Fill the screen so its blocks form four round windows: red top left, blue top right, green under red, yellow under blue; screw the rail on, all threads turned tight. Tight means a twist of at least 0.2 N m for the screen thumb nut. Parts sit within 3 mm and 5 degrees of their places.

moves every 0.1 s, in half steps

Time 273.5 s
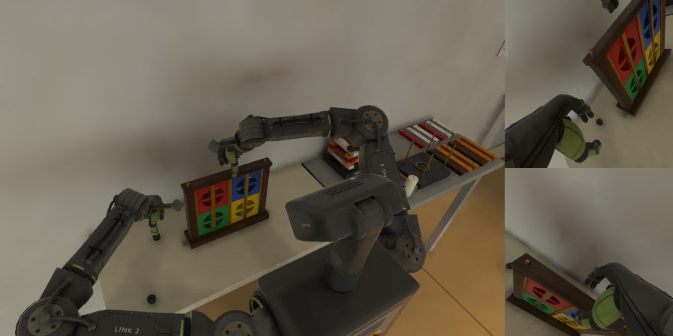C541 R492669450500600499452501588050t515514625i524579625m507579625r490541564l478540558e582615435 L440697417501600499507499400042t515481624i524424625m506425626r490460566l479461560e423649319

Rr500500502l500500501 L468570563
L469572561
Rl501500501 L475578552500498500500e505520558
Rl501499501 L482580540
L490562523
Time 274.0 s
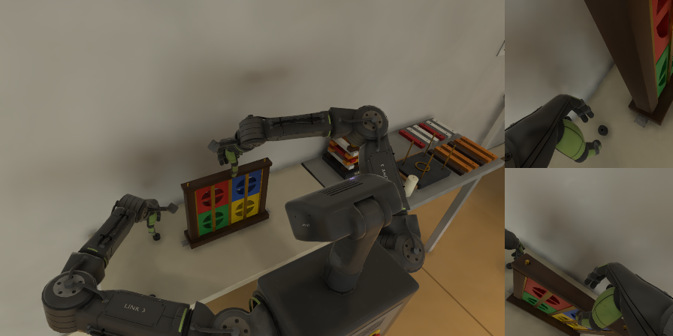C541 R492669451500600500452501588050t515514625i524579625m507579625r490541566l479540559e582615435 L432719432501600499508499400042t515481624i524424625m506425626r490460566l479461560e423655334

L497542508
L500520502502500502500
L502508500
hold
hold
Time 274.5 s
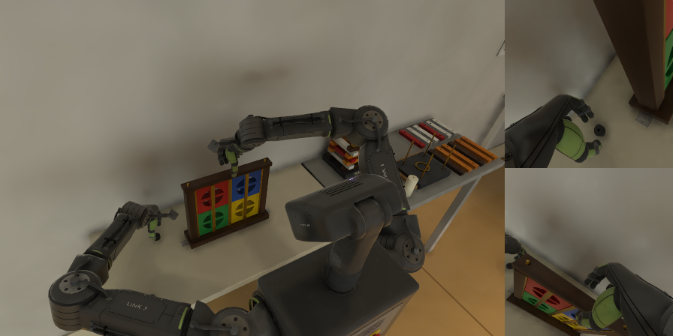C541 R492668450500600500452500588050t515514625i524579625m507579625r490541566l479539560e582615435 L431725434500600500508500400042t515481624i524424625m506425626r490460566l479461560e424658336

hold
L502512504
L501526506500500502500
R502498500 L500530504
L502526502
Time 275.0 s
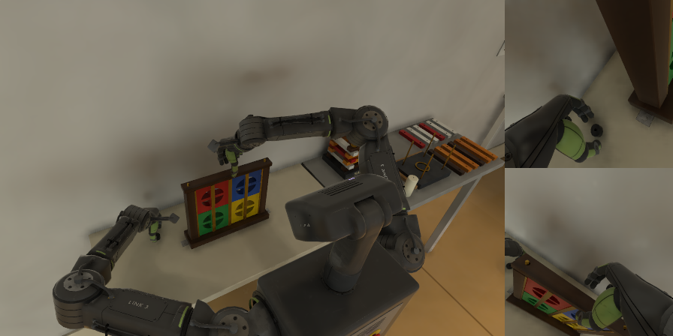C541 R492669451500600499452501588050t515514625i524579625m507579625r490541566l479539560e582615435 L431731435500600500508500400042t515481624i524424625m506425626r490460566l479461560e424660337

L504524500
L502520500
L502512500
hold
hold
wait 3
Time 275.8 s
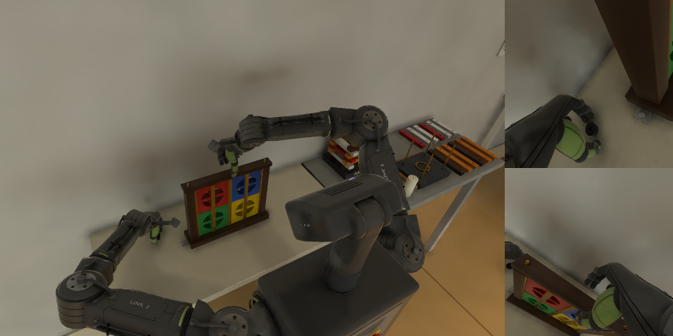C541 R492668450500600499452501588050t515514625i524579625m507579625r490541566l479539560e582615435 L431735435499600500508500400042t515481624i524424625m506425626r490460566l479461560e424663338

L500496498
hold
L502496500
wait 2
Lt500495500i499505500m500506500
hold
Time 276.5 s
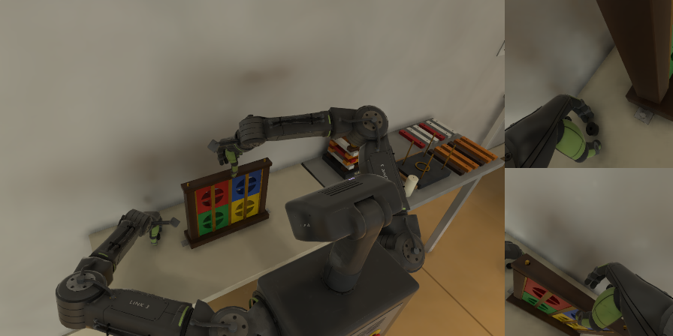C541 R492668451500600499452501588050t515514625i524579625m507579625r490541566l479539560e582615435 L431735435500600500508500400040t515481624i524425625m506426626r490460566l479461560e424663338

Lt500495500i500505500m500506499
Lt500496500i500505500m500506499
Lt500496500i500505500m500506500
Li500505500
Lt500496500i500505500m500505500
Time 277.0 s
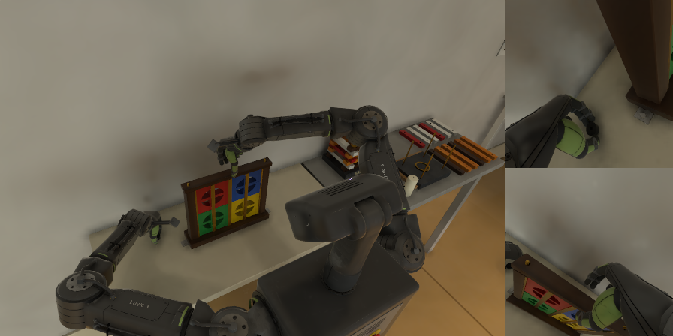C541 R492668451500600499452501588050t515514625i524579625m507579625r490541566l479539560e582615435 L431735435500600500508500400024t515474624i524434625m506436625r490460566l479461560e424663338

Lt500496500i500505500m500505500
Lt500499500i500505500m500503500
Lt500499500i500501500m500501500
Lt500493498i500502499m500503498r500500499l500500499
Lt501486496i499504498m500505497r500500497l500500497
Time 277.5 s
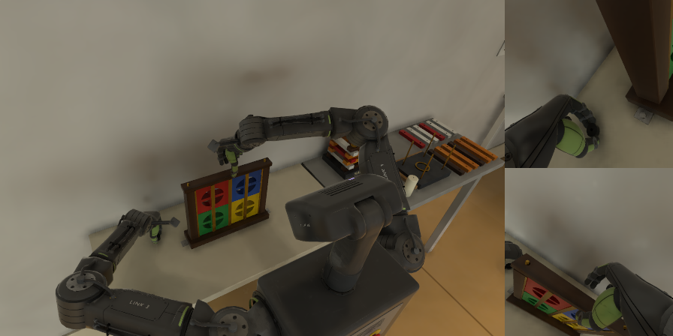C541 R492668451500600499452501588050t515514625i524579625m507579625r490541566l479539560e582615435 L431735435500600500508500400020t515473625i524438626m506439626r490460566l479461560e424663338

R504496500 L502496500t501484496i499506498m499507497l501500497
R508482499 L502486500i499507498r500500497
R518466500500498500500 L502472500r500500497l501499497
R545464506500496500500 L504466498m500507497
R573472509500494500500e571492508 L504464500t501491498i499506498m500505498r500500497l500500498e500480498
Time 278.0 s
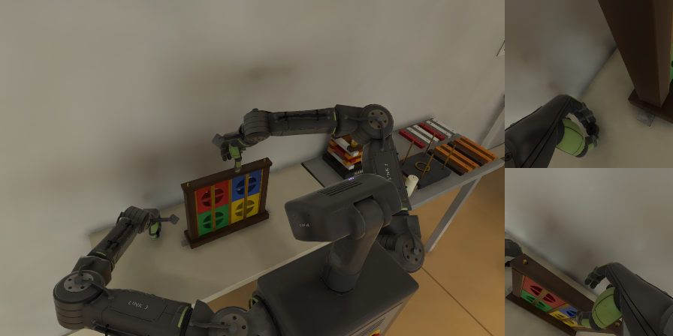C541 R496663451500600500451501587050t515514625i524579625m507579625r490541566l479539560e587614435 L431731435500600500508500400017t515471624i524437625m506439625r490460561l479460555e424661337

R592486514500492500500e591500508 L506450503r500500497l500500498
R600500515500492500500e599512509 L509434505500498500500l500500498
R600508515500492500500e601524509 L515418509500498498500r500499498l500499498
R600508515500492500500e601530503 L522404516502500498500
R602506515500492500500e600536497 L530400523
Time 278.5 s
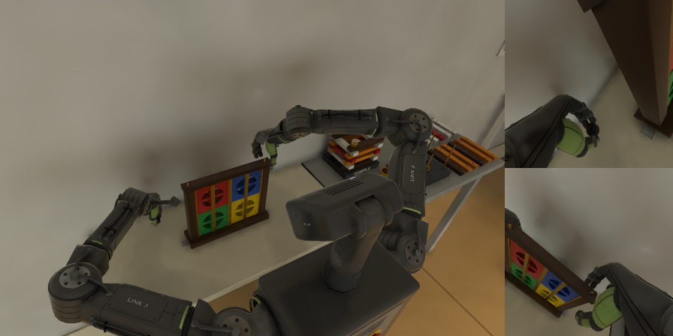C541 R522663455500600500444500583050t515514625i524579625m507579625r490541566l479539560e614617437 L434712437500600501509501400018t515471624i524438625m506439625r491460558l479460552e424653337

R602502515500490500500e599540489 L537402527500500498500i499505499r499499499l500499499
R600496515500490498500 L543406530500498498500
R600492515500492498500 L547414534500496498500
R600486515500492500500 L554418539500494498500r500499499l500499499
R598482515500492500500 L560424541500492500500e533454551
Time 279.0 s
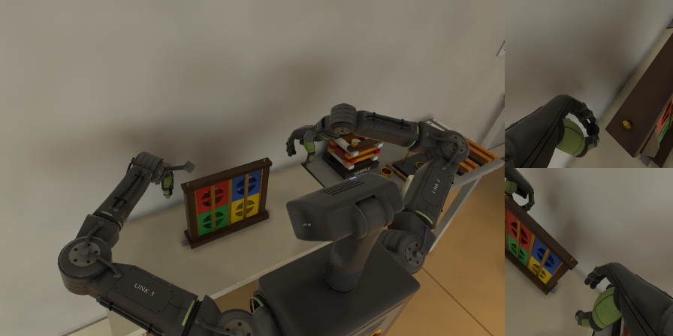C541 R550662460500600500437500578050t515514625i524579625m507579625r490541566l479539560e641631431 L446687446502600501512501401018t515471624i524438625m506439625r490459557l478459551e429642347

R598484513500492498500 L566428540500490500500e539450555
R598486513500492498500 L568432540498490500500
R592496514500492500500 L572436542500488500500
R579510513500492500500 L576442539500488500500
R551518507 L582446537498486500500
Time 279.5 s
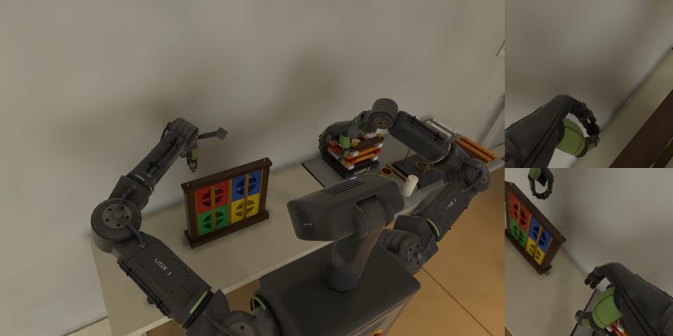C541 R576661464499600500431500573050t515514625i524579625m507579625r490541566l479539560e657646422 L466669458502600500522500402018t515471624i524438626m506439625r490458556l478458551e442631362

R522522500500498498500 L585450534498486500500e571458556
R506516497 L587456528500486502500e573460548
R500506498 L591462524500486502500e574468544
L596468517500486500500e576472541
R500498496 L599474511500486500500e578476537
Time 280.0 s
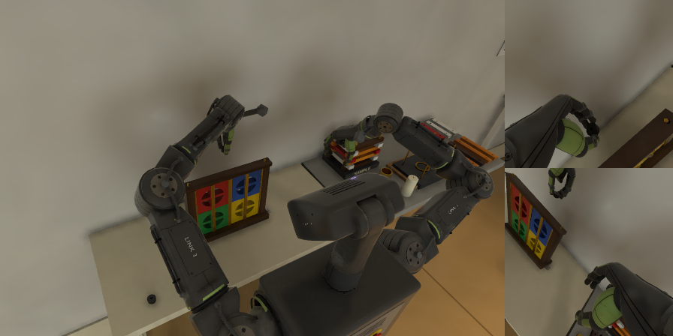C541 R579665464500600500431500572050t515514625i524579625m507579625r490541566l479539560e659649420 L491659466501600499535498406018t515471624i524438626m506439625r490458556l478458551e462621375

R500498496 L601480507502488502500e579480533
L600492501502488502500e573496534
L594508496502488500500e558518539
L584522494500488500500e552528538
L554526495500492500500t501489497i498507498r500499499
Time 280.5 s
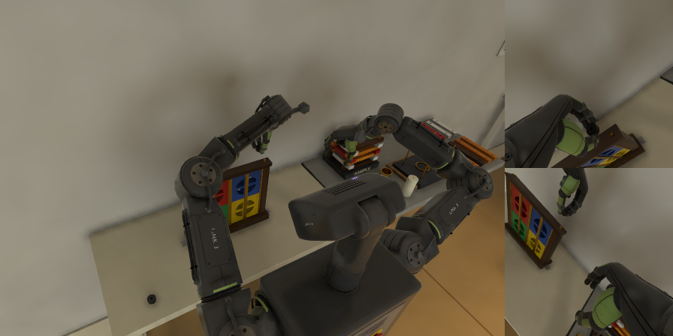C541 R579665464500600500431500572050t515514625i524579625m507579625r490541566l479539560e659649421 L518659466500600500546500411018t515471624i524438626m506439625r490458556l478458551e480621385

L526526496502496500500t501490497i498506498
L508518495
L501508494500500500500
L500500496m501504499
hold
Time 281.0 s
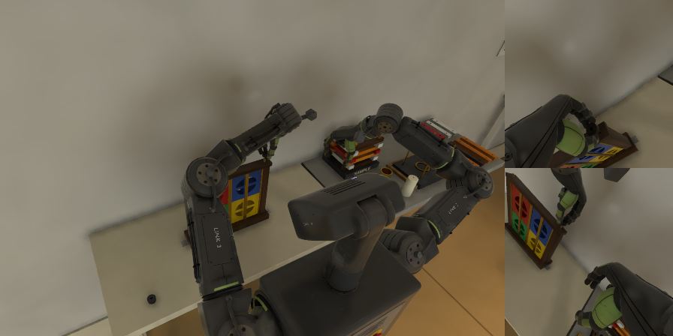C541 R579665464500600500431500572050t515514625i524579625m507579625r490541566l479539560e659649421 L522664466500600500548500412018t515472624i523438625m506439625r490457556l478458551e481623386

hold
hold
hold
hold
R498498496 L498498496
R496498496 L495498494
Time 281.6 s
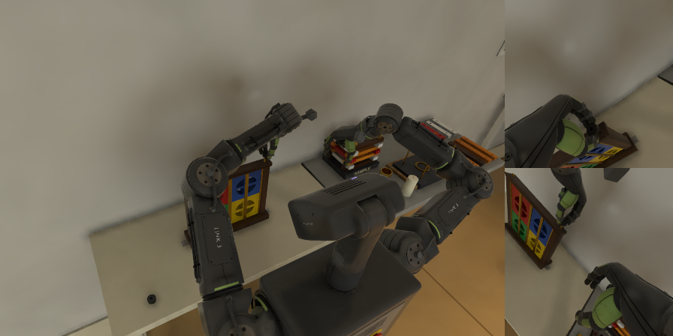C541 R579665464500600500431500572050t515514625i524579625m507579625r490541566l479539560e659649421 L522664466500600500548500412018t515472624i523438625m507439626r490457556l478458551e481623386

hold
R498496496
L500498496
hold
L500500498
L498502498
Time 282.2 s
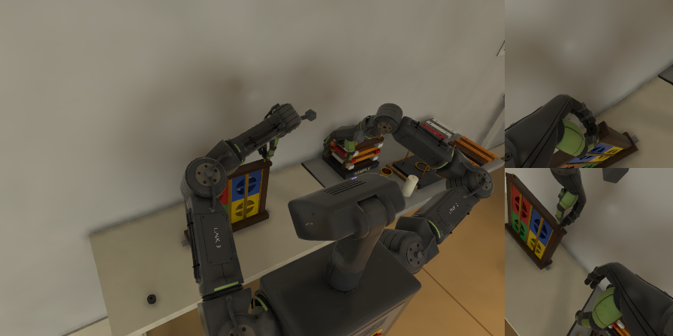C541 R578665464500600500431500572050t515514625i524579625m507579625r490541566l479539560e659649421 L521664466500600500548500412018t515472624i523438625m507439626r490457556l478458551e481623386

L498506498
L498506498
L500504498
L500500498
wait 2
L500498498
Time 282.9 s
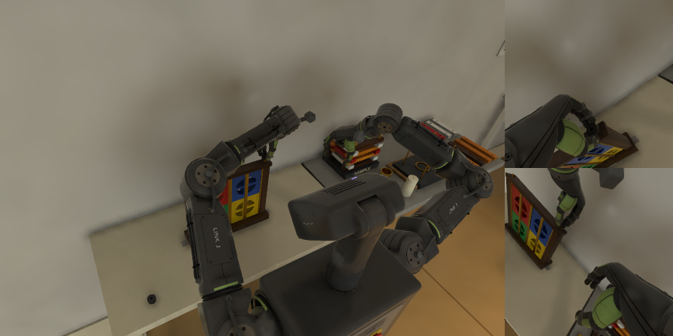C541 R578665464500600500431500572050t515514625i524579625m507579625r490541566l479539560e659649421 L521666466500600500548500412018t515472624i523438625m507439626r490457556l478458551e481624386

L500500498
L500502496
L500504496e501510506
L500506496e499516508
L498506496e499516508
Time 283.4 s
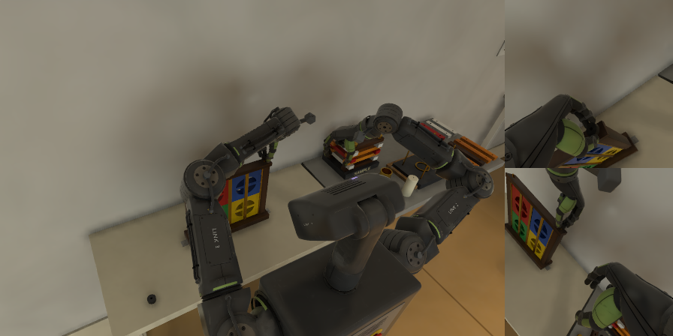C541 R578665464500600500431500572050t515514625i524579625m507579625r490541566l479539560e659649421 L521667466500600501548500412018t515472624i523438625m507439626r490457556l478458551e480626387

hold
Lt501488497m499505498
L500506498t501487497i499507498m499506498
Lt501486496m499506497
hold
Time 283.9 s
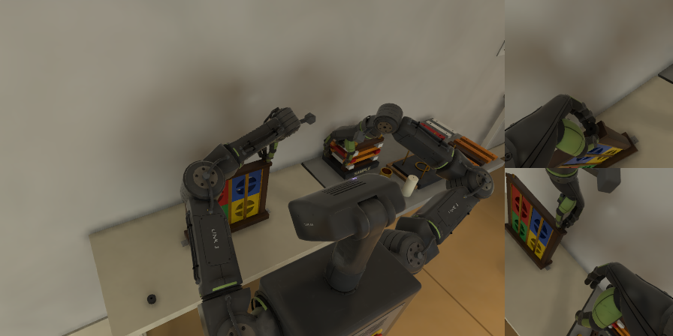C541 R578665464500600500431500572050t515514625i524579625m507579625r490541566l479539560e659649421 L521667466500600501548501412017t515471624i524438625m506440625r490457556l478458551e480627387

Li499507498
L498504496
L496500496
L496494498
L496494498
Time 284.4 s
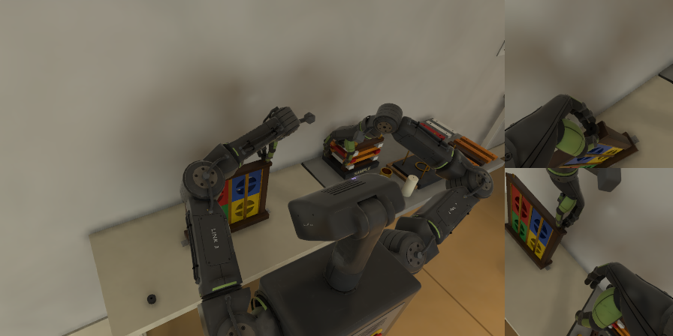C541 R578665464500600500431500572050t515514625i524579625m507579625r490541566l479539560e659649421 L521667466500600500548500412017t515471624i524438625m506440625r490457556l478458551e480627387

Lt500491498i499506498m501504499
hold
hold
hold
L500496496
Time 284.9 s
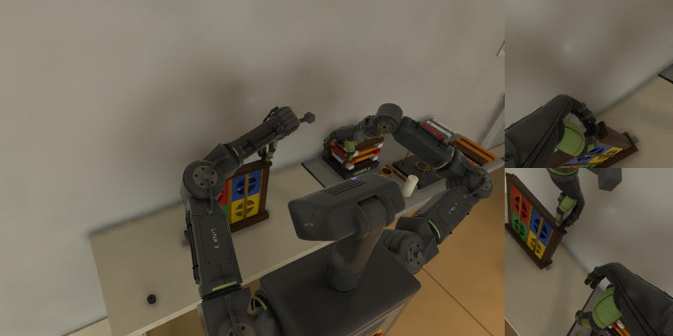C541 R578665464500600500431500572050t515514625i524579625m507579625r490541566l479539560e659649421 L521666466500600500548500412018t514472624i524438625m507439625r490457556l478458551e480627387

L499498494
L499500494
L498502496
L498504498
L500506498t502489498i499505499
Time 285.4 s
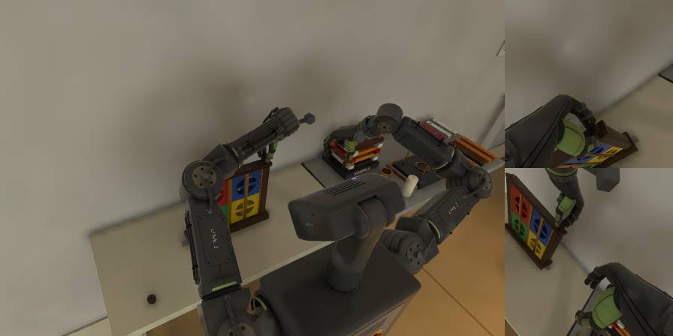C541 R578665464500600500431500572050t515514625i524579625m507579625r490541566l479539560e659649421 L521667466500600501548500412018t514472624i524439625m507440625r490457556l478458551e479627387

L500506498t502488497
Lt502486496i498506498m499505498
Lt502485496i498507498m499506498
hold
Lt503486496
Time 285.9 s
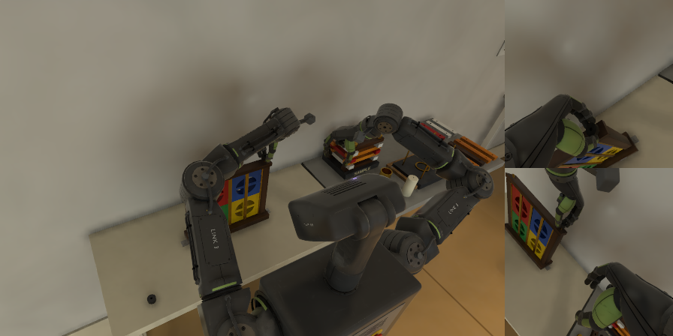C541 R578665464500600500431500572050t515514625i524579625m507579625r490541566l479539560e659649421 L521667466500600501548501412017t515471624i523438625m506440625r490457556l478458551e479627387

L498506498
hold
L498500498
L498494498
L500494500
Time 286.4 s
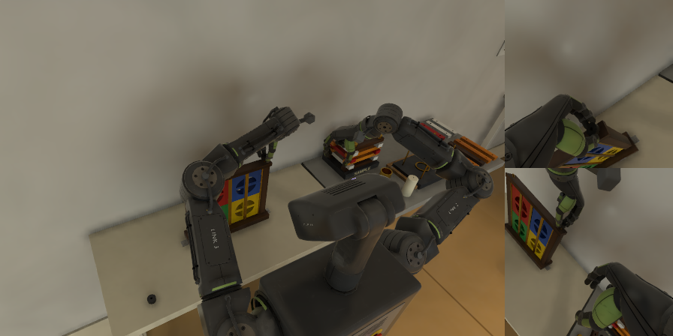C541 R578665464500600500431500572050t515514625i524579625m507579625r490541566l479539560e659649421 L521666466500600500548500412018t516471624i523438626m506440625r490457556l478458551e479627387

L500494498t500490498i499506498m500503498
hold
hold
hold
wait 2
L498498496
